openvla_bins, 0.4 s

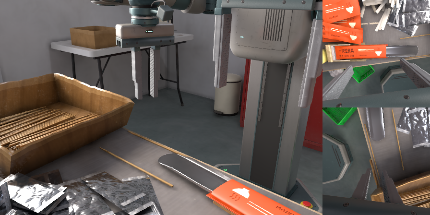R -37 -37 733, 0 93 36, -91 15 -38, 29. L 154 -31 461, 0 93 36, -74 -24 63, 128. Camera 366, 0 -93 -36

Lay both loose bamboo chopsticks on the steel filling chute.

131 153 135 128 75 107 59 128 128 128 128 128 128 255
